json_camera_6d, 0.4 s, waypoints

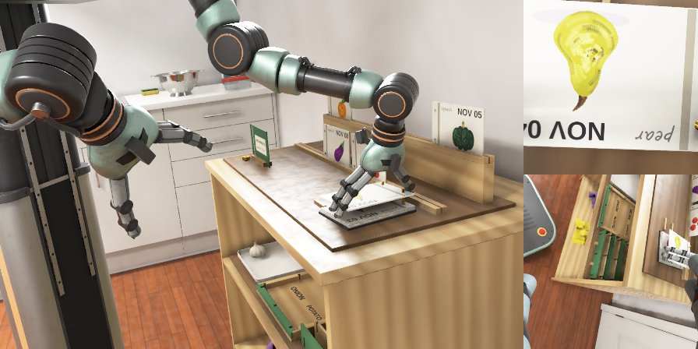R -130 12 649, 29 46 84, 56 -79 24, 126, tips 0 -75 146, 12 74 147, -12 74 147. L 227 56 975, -4 82 56, 92 -19 35, 126, tips 0 90 136, 12 -86 139, -12 -88 138. Base. Camera 390, -10 -96 -28
{"right": {"position": [-0.130, 0.012, 0.649], "rotation": [-0.778, -0.401, 0.483, 0.558, -0.795, 0.239], "gripper": 0.126, "thumb": [0.000, -0.075, 0.146], "index": [0.012, 0.074, 0.147], "middle": [-0.012, 0.074, 0.147]}, "left": {"position": [0.227, 0.056, 0.975], "rotation": [-0.396, -0.533, 0.748, 0.917, -0.192, 0.349], "gripper": 0.126, "thumb": [0.000, 0.090, 0.136], "index": [0.012, -0.086, 0.139], "middle": [-0.012, -0.088, 0.138]}, "base": [0.000, 0.000, 0.000]}

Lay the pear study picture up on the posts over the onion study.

{"right": {"position": [-0.130, 0.012, 0.649], "rotation": [-0.779, -0.401, 0.483, 0.558, -0.795, 0.239], "gripper": 0.126, "thumb": [0.000, -0.075, 0.146], "index": [0.012, 0.074, 0.147], "middle": [-0.012, 0.074, 0.147]}, "left": {"position": [0.227, 0.063, 0.978], "rotation": [-0.396, -0.533, 0.748, 0.917, -0.192, 0.349], "gripper": 0.126, "thumb": [0.000, 0.081, 0.141], "index": [0.012, -0.081, 0.141], "middle": [-0.012, -0.080, 0.142]}, "base": [0.000, 0.000, 0.000]}
